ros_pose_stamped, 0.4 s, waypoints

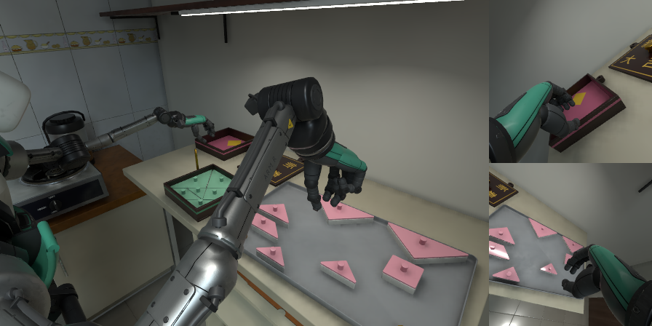R 533 -427 240, 0 0 -100, 99 -17 0, 18, tips 15 31 124, 24 63 125, 6 63 125, -10 40 66, -21 39 60. L 802 303 80, 43 -5 -90, -90 10 -43, 27, tips 15 -26 124, 21 -68 125, 4 -68 125, -12 -69 122, -27 -70 109. Base. Camera 156 -640 529, 60 66 -46, 73 -68 -3
right_pose: {position: {x: 0.5333, y: -0.4275, z: 0.2400}, orientation: {x: -0.764, y: -0.645, z: 0.001, w: 0.001}}
right_gripper: {position: 0.0177}
right_thumb: {thumb_x: 0.0154, thumb_y: 0.0306, thumb_z: 0.1241}
right_index: {index_x: 0.0237, index_y: 0.0632, index_z: 0.1253}
right_middle: {middle_x: 0.0059, middle_y: 0.0635, middle_z: 0.1254}
right_ring: {ring_x: -0.0103, ring_y: 0.0402, ring_z: 0.0661}
right_little: {little_x: -0.0215, little_y: 0.0388, little_z: 0.0597}
left_pose: {position: {x: 0.8016, y: 0.3030, z: 0.0803}, orientation: {x: -0.651, y: 0.726, z: -0.165, w: 0.146}}
left_gripper: {position: 0.0266}
left_thumb: {thumb_x: 0.0150, thumb_y: -0.0260, thumb_z: 0.1241}
left_index: {index_x: 0.0209, index_y: -0.0676, index_z: 0.1251}
left_middle: {middle_x: 0.0042, middle_y: -0.0676, middle_z: 0.1252}
left_ring: {ring_x: -0.0123, ring_y: -0.0686, ring_z: 0.1216}
left_little: {little_x: -0.0274, little_y: -0.0703, little_z: 0.1091}
base: {forward: 0.0000, left: 0.0000, turn_left: 0.000}

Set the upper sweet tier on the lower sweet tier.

right_pose: {position: {x: 0.5336, y: -0.4270, z: 0.2402}, orientation: {x: -0.763, y: -0.646, z: 0.003, w: 0.000}}
right_gripper: {position: 0.0178}
right_thumb: {thumb_x: 0.0155, thumb_y: 0.0305, thumb_z: 0.1241}
right_index: {index_x: 0.0238, index_y: 0.0633, index_z: 0.1253}
right_middle: {middle_x: 0.0067, middle_y: 0.0636, middle_z: 0.1247}
right_little: {little_x: -0.0212, little_y: 0.0388, little_z: 0.0598}
left_pose: {position: {x: 0.7996, y: 0.3046, z: 0.0427}, orientation: {x: -0.652, y: 0.726, z: -0.165, w: 0.146}}
left_thumb: {thumb_x: 0.0152, thumb_y: -0.0258, thumb_z: 0.1241}
left_index: {index_x: 0.0208, index_y: -0.0677, index_z: 0.1251}
left_middle: {middle_x: 0.0042, middle_y: -0.0681, middle_z: 0.1249}
left_ring: {ring_x: -0.0124, ring_y: -0.0691, ring_z: 0.1216}
left_little: {little_x: -0.0274, little_y: -0.0702, little_z: 0.1091}
base: {forward: 0.0000, left: 0.0002, turn_left: 0.000}
